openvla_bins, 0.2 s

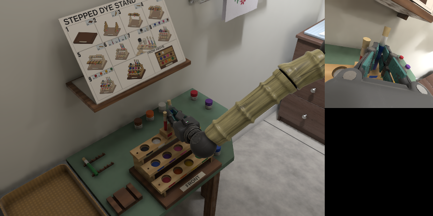R 40 29 1166, -40 -39 83, 90 -34 28, 13. Base. Camera 976, -4 -77 -63

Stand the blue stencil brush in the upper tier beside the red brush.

127 129 131 128 130 126 0 128 128 128
